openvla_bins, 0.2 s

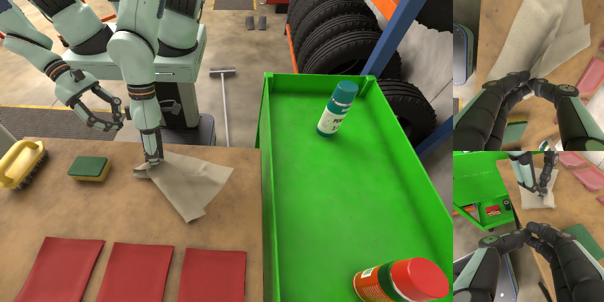R -336 -83 658, 63 70 35, -49 70 -51, 0, tips 0 -5 174, 15 5 177, -15 4 176. L -202 18 607, -3 84 55, 29 53 -79, 0, tips 0 9 176, 15 -5 179, -15 -4 179. Camera 1345, -2 -60 -80

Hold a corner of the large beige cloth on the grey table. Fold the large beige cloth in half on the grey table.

127 128 128 128 128 128 0 128 125 129 128 131 129 128 130 129 129 128 141 131 121 108 0 128 128 128 128 128 128 128 128 128
